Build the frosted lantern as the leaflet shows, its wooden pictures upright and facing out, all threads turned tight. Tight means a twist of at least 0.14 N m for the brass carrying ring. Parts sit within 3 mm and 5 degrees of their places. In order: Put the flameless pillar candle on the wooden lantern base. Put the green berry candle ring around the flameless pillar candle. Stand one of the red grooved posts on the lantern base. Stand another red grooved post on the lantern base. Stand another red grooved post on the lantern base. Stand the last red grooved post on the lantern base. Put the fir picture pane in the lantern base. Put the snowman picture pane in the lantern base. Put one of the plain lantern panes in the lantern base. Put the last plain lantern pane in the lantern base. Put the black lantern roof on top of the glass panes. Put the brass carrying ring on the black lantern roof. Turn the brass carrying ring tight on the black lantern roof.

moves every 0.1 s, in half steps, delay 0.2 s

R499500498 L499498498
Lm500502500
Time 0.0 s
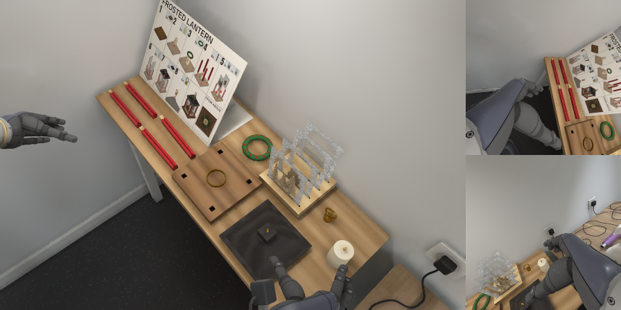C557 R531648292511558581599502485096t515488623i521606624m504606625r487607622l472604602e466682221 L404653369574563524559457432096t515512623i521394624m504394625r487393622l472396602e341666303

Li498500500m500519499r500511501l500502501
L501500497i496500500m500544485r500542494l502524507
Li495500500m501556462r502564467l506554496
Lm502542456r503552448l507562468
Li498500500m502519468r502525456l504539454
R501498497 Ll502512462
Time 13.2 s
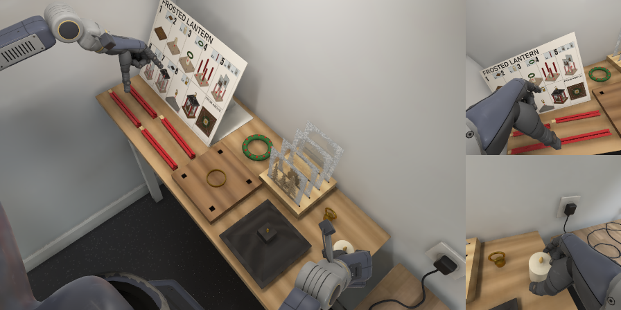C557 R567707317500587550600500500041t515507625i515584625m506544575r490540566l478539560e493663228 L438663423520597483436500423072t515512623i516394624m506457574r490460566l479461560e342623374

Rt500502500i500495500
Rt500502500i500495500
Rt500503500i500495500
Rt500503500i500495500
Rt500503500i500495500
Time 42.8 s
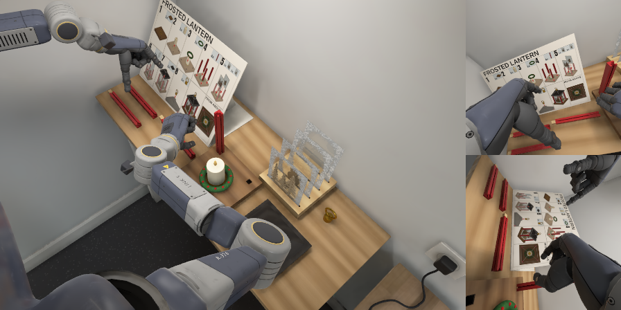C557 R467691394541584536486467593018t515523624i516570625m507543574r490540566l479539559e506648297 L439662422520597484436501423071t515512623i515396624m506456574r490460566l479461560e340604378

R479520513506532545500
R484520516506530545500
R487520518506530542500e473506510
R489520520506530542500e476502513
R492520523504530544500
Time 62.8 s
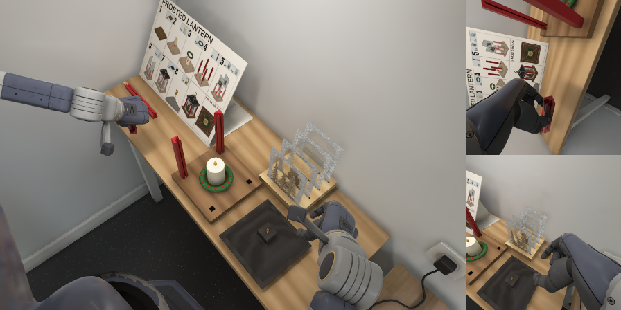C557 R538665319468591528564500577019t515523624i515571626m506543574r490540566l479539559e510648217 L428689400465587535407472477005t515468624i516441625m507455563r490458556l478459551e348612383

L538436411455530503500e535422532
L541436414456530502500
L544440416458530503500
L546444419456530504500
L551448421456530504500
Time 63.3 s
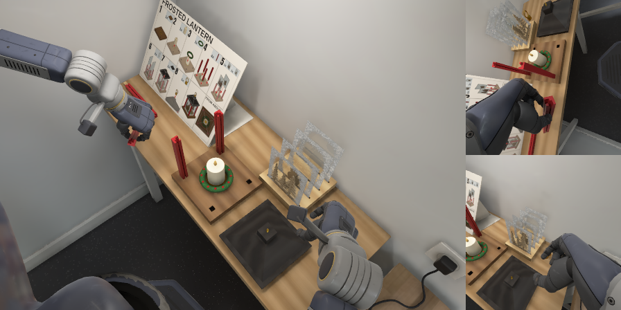C557 R538665319468591528564500576019t515523624i515571626m506543574r490540566l479539559e510648217 L437674378468594511407467513005t515468624i516441625m507455563r490457556l478458551e356595391

L555452425455530503500
L559458429456530504500e576530528
L565466435456528504500e592538524
L573476440458528503500e605546517
L582490452458528503500e615554507
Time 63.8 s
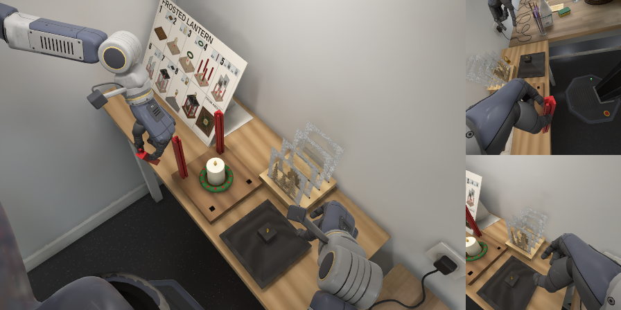C557 R538665319468591528564500576019t515523624i515571626m506543574r490540566l479539559e510648217 L455661356462591480418478553005t515468624i516441625m507455563r490457556l478458551e376601398

L590506466460528503500e626554495
L593522483466524503500
L593538500473518501500
L579546508480514503500
L557544511487508501500
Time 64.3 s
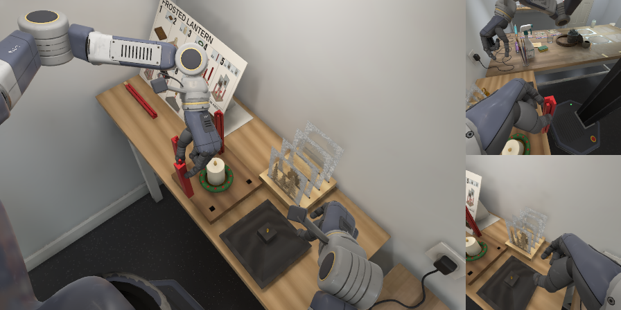C557 R538665319468591528564500576019t515523624i515571626m506543574r490540566l479539559e509648217 L480666349453580462434497575005t515468624i516441625m507455563r490457556l478458551e409616396

L534534511494504500500
L513522507
L503510503
hold
L497500500
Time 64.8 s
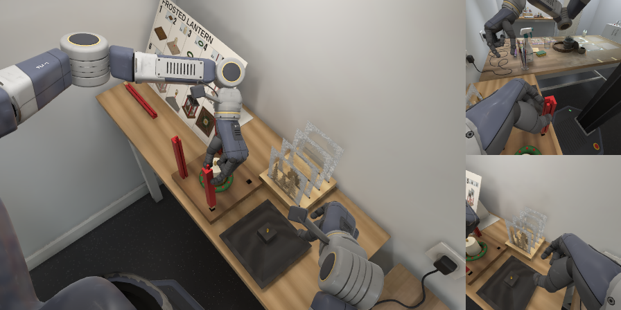C557 R538665319468591528564500576019t515523624i515571626m506543574r490540566l479539559e509648217 L486673351451578460436500577005t515468624i516441625m507455563r490457556l478458551e421620390

hold
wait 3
L496498501499500499500
hold
hold
hold
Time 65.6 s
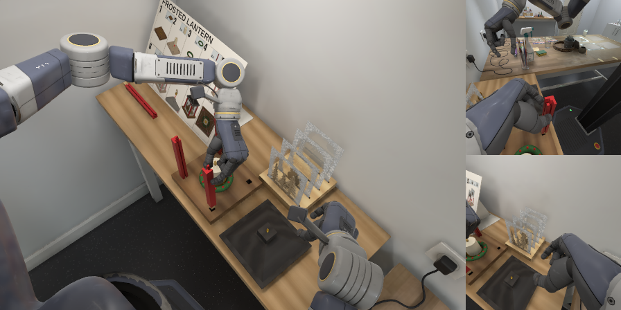C557 R538665319468591528564500576019t515523624i515571626m506543574r490540566l479539559e509648217 L486673351452578460436500577005t515468624i516441625m507455563r490457556l478458551e421621390

L497502500
L497506500501498501500
L497508500
L497510500499498501500
L499510499
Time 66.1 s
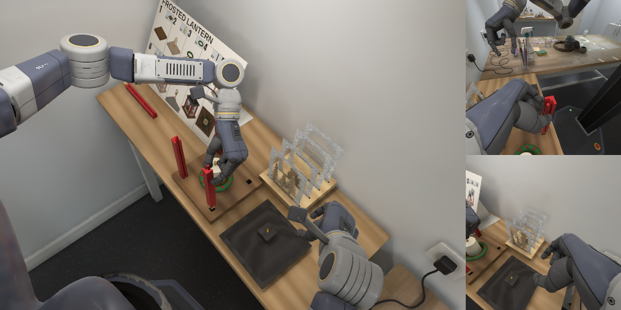C557 R538665319468591528564500576019t515523624i515571626m506543574r490540566l479539559e509648217 L486674351452578460435499576005t515468624i516441625m507455563r490457556l478458551e421621390

L499510499500498500500e504498499
L497510500
L499510501
L497510500
L497510500
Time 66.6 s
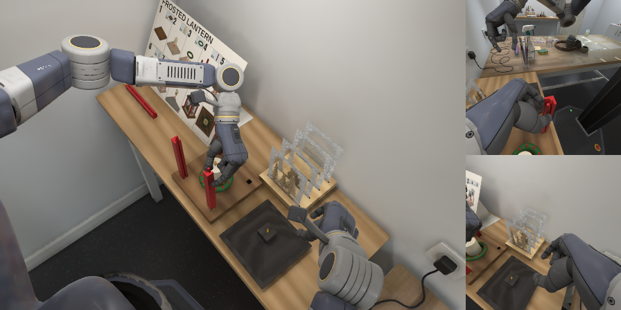C557 R538665319468591528564500576019t515523624i515571626m506543574r490540566l479539559e509648217 L487677352452577459434499575005t515468624i516441625m507455563r490457556l478458551e422622389

L497510500
L497510497
L496510499
L497508500t504474489r500499500
L497506500
